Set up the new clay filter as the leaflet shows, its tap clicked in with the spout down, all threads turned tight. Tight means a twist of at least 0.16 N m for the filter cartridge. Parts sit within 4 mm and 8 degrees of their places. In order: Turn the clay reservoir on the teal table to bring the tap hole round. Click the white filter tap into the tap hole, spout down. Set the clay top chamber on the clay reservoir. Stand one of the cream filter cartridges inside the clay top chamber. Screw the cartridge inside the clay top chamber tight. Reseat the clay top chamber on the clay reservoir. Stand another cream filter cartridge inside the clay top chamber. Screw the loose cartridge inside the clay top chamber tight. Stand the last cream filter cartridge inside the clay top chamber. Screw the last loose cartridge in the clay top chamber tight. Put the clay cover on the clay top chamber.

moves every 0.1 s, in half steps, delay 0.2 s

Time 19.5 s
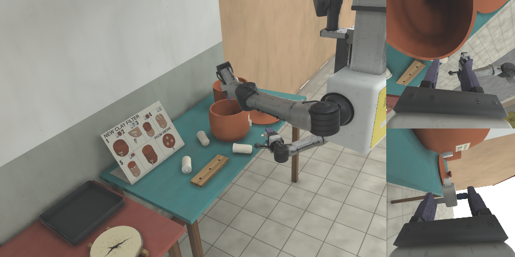C530 R577751644489500599500400500067e660738617 L538703668523597498597477494046e543661589

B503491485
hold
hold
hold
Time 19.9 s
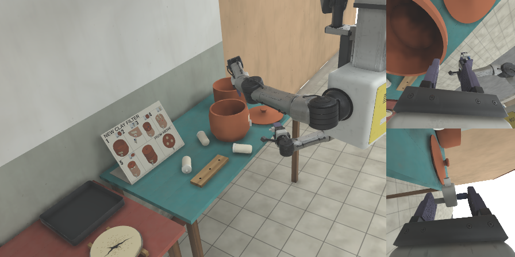C530 R585751652494500600500400500067e667738620 L548703678523597497597477489046e549661598

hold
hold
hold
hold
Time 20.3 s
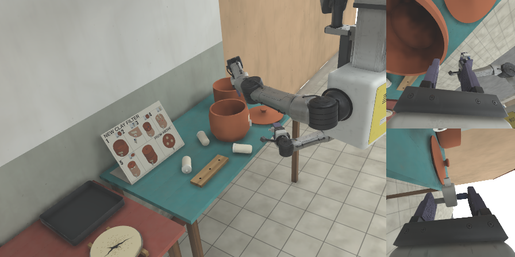C530 R584751651494500600500400500067e666738620 L547703677523597497597477489046e548661597

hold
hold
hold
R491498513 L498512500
